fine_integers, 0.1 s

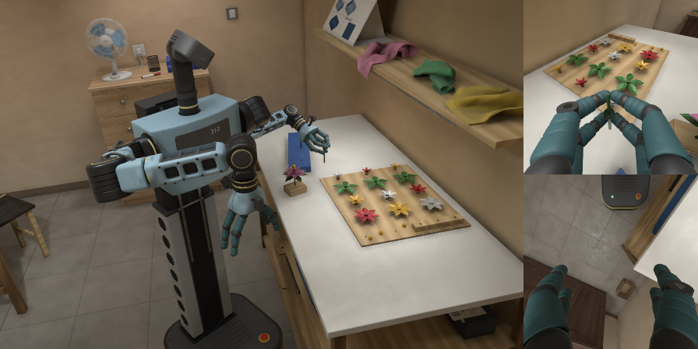R 503 -139 327, 0 0 -100, 0 100 0, 112, tips 19 -66 131, 19 66 131, -19 66 131, -19 -66 131. L 46 611 132, 86 7 -50, 8 -100 0, 0, tips 19 6 130, 19 -7 130, -19 -11 132, -19 7 132. Base. Camera 1199 -626 956, -69 53 -48, 64 76 -8
50325,-13938,32671,-4,-31385,11,11170,1858,-6584,13116,1857,6569,13122,-1857,6569,13122,-1857,-6569,13122,4644,61104,13163,-26839,-1067,-15420,0,1856,602,13047,1857,-719,13030,-1857,-1077,13176,-1857,729,13172,0,0,0

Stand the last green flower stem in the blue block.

50342,-13923,32681,0,-31395,13,11170,1858,-6583,13116,1857,6567,13123,-1857,6567,13123,-1857,-6567,13123,-2888,60497,13410,-26947,-736,-15558,0,1856,427,12932,1857,-349,12849,-1857,-420,12863,-1857,53,12888,-10,-3,0
